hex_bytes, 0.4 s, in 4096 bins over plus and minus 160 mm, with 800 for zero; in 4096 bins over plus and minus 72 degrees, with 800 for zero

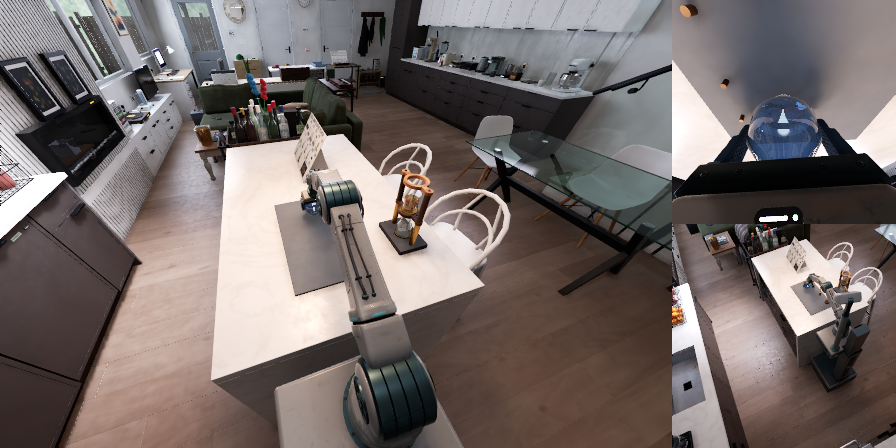R -109 655 851, -16 89 43, -93 1 -37, 90. Base. Head -19 42. Camera 714, 0 67 74, 100 0 0

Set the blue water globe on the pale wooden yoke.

7A36FD54E81F7FA834467800800801800800
